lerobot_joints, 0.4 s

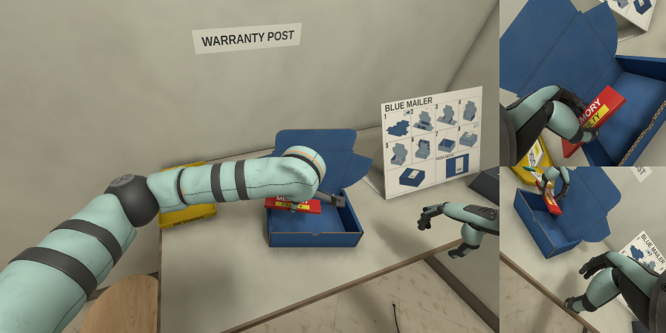R joints 18 91 -3 127 98 -68 43, 440 -319 143, 0 0 -100, 93 38 0, 48, tips 12 9 105, 18 70 105, 3 70 105. L joints 84 25 -61 97 80 -116 116, 525 -43 117, 0 1 -100, -100 6 0, 34, tips 13 -15 104, 17 -62 105, 3 -62 106. Torso joints 208. Base. Head 8 30. Camera 173 10 519, 76 12 -64, 13 -99 -2
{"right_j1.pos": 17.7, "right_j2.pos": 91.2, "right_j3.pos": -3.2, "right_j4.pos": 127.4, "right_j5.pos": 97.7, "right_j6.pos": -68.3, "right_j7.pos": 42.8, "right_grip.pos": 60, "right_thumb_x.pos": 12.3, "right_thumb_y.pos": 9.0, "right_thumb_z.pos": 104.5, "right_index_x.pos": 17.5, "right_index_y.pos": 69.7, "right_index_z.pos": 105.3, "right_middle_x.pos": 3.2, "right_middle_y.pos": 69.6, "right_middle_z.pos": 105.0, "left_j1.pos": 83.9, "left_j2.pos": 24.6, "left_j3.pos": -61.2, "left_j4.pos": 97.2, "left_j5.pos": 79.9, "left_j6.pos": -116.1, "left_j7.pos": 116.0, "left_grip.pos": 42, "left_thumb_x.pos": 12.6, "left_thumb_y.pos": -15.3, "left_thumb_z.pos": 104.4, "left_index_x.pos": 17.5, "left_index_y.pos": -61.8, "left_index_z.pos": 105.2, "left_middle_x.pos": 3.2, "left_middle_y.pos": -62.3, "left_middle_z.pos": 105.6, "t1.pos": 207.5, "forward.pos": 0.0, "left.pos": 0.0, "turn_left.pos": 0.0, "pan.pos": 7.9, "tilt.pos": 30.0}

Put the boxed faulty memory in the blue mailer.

{"right_j1.pos": 18.0, "right_j2.pos": 91.2, "right_j3.pos": -3.3, "right_j4.pos": 127.5, "right_j5.pos": 97.6, "right_j6.pos": -68.4, "right_j7.pos": 43.0, "right_grip.pos": 59, "right_thumb_x.pos": 12.5, "right_thumb_y.pos": 8.8, "right_thumb_z.pos": 104.5, "right_index_x.pos": 17.5, "right_index_y.pos": 69.3, "right_index_z.pos": 105.2, "right_middle_x.pos": 3.2, "right_middle_y.pos": 69.7, "right_middle_z.pos": 105.0, "left_j1.pos": 84.8, "left_j2.pos": 16.8, "left_j3.pos": -61.4, "left_j4.pos": 85.2, "left_j5.pos": 72.5, "left_j6.pos": -106.5, "left_j7.pos": 104.8, "left_grip.pos": 24, "left_thumb_x.pos": 13.8, "left_thumb_y.pos": -33.6, "left_thumb_z.pos": 100.2, "left_index_x.pos": 17.7, "left_index_y.pos": -49.7, "left_index_z.pos": 103.2, "left_middle_x.pos": 3.4, "left_middle_y.pos": -55.3, "left_middle_z.pos": 103.9, "t1.pos": 207.6, "forward.pos": 0.1, "left.pos": 0.0, "turn_left.pos": 0.0, "pan.pos": 7.7, "tilt.pos": 30.0}
